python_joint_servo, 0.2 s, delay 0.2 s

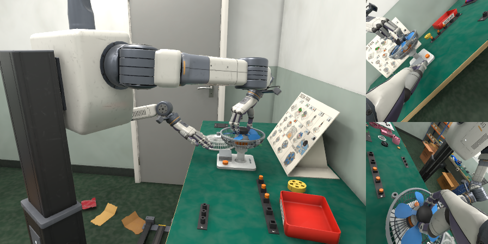R joints 84 29 -97 50 118 -107 -136, 574 -257 1027, 0 0 -100, -92 39 0, 41, tips 15 19 124, 24 76 125, 6 75 125, -10 40 58, -21 40 53. L joints 32 20 -54 99 48 -60 -15, 475 -44 907, 3 -8 -100, -37 93 -9, 29, tips 56 -104 74, 26 -141 100, 4 -153 102, -18 -145 97, -40 -122 85. Torso joints 813. Base. Camera -334 -716 1356, 72 63 -29, 65 -76 -1
right.servo_j([1.469, 0.514, -1.687, 0.868, 2.055, -1.860, -2.367])
right.gripper.move(0.041)
right.move_thumb(0.015, 0.019, 0.124)
right.move_index(0.024, 0.076, 0.125)
right.move_middle(0.006, 0.075, 0.125)
right.move_ring(-0.010, 0.040, 0.058)
right.move_little(-0.021, 0.040, 0.053)
left.servo_j([0.565, 0.354, -0.947, 1.724, 0.845, -1.055, -0.262])
left.gripper.move(0.029)
left.move_thumb(0.056, -0.104, 0.074)
left.move_index(0.026, -0.141, 0.100)
left.move_middle(0.004, -0.153, 0.102)
left.move_ring(-0.018, -0.145, 0.097)
left.move_little(-0.040, -0.122, 0.085)
torso.move(0.813)
base.move(0.000, 0.000, 0.000)

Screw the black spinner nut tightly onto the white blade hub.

right.servo_j([1.449, 0.603, -1.637, 0.937, 2.124, -1.739, -2.109])
right.gripper.move(0.027)
right.move_thumb(0.016, 0.032, 0.122)
right.move_index(0.023, 0.069, 0.124)
right.move_middle(0.006, 0.071, 0.124)
right.move_ring(-0.010, 0.042, 0.056)
right.move_little(-0.021, 0.041, 0.052)
left.servo_j([0.566, 0.352, -0.948, 1.726, 0.841, -1.058, -0.257])
left.move_thumb(0.056, -0.104, 0.075)
left.move_index(0.026, -0.144, 0.096)
left.move_middle(0.004, -0.154, 0.102)
left.move_little(-0.040, -0.123, 0.085)
